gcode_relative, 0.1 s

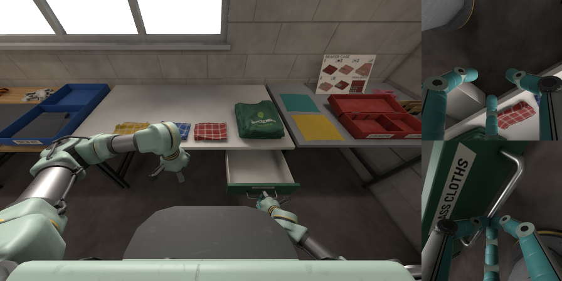R 358 -273 725, 59 0 -80, -80 -1 -59, 0, tips 0 -13 143, 6 3 146, -4 3 146. L 393 130 985, 14 1 -99, 13 99 2, 48, tips 0 32 146, 28 -16 146, -28 -16 147. Base. Head 0 49. Camera 103 -1 1502, 66 0 -75, 0 -100 0

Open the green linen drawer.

T1 G91 G1 X-3.9 Y0.0 Z0.1 A0.0 B0.0 C0.0 S35.0
T2 G91 G1 X0.0 Y0.0 Z0.0 A0.0 B0.0 C0.0 S47.6
